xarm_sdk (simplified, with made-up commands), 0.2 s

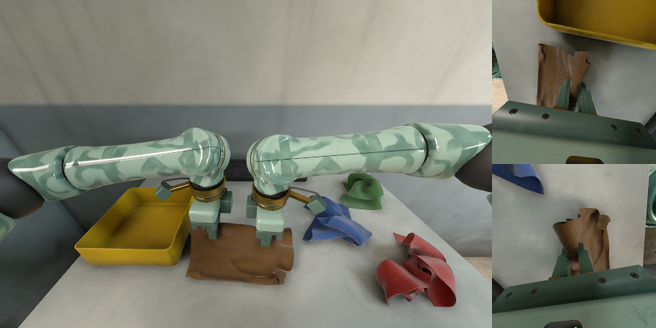R 463 -46 899, 1 0 -100, -100 9 -1, 15. L 479 75 902, 0 1 -100, 100 -8 0, 15. Base. Head 0 32. Camera 226 0 1243, 85 0 -52, 0 -100 0
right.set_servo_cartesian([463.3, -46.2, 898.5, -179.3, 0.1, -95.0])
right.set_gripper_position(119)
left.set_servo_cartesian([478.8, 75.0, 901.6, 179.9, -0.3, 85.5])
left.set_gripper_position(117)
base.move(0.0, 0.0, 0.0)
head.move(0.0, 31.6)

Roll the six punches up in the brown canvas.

right.set_servo_cartesian([467.9, -46.2, 910.9, -179.3, 0.1, -94.9])
right.set_gripper_position(69)
left.set_servo_cartesian([482.5, 75.1, 914.0, 179.8, -0.3, 85.2])
left.set_gripper_position(59)
head.move(-0.1, 31.6)
